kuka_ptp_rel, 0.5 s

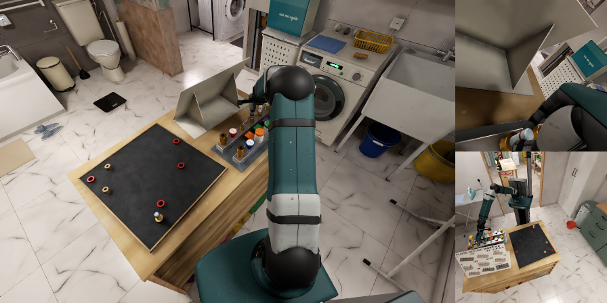R joints 19 47 84 11 0, 707 -204 106, 0 0 -100, 95 -32 0, 9, tips 17 29 125, 16 61 126, 7 44 69. Torso joints 713. Base. Head -18 52. Camera 12 149 778, 59 -19 -79, -31 -95 0

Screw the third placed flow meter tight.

PTP_REL {A1 -0.02, A2 0.05, A3 -0.02, A4 -0.03, A5 0.01}
GRIP(0.2)
SET_thumb({thumb_x -8.3, thumb_y 11.8, thumb_z -1.4})
SET_index({index_x 8.7, index_y -11.7, index_z -1.9})
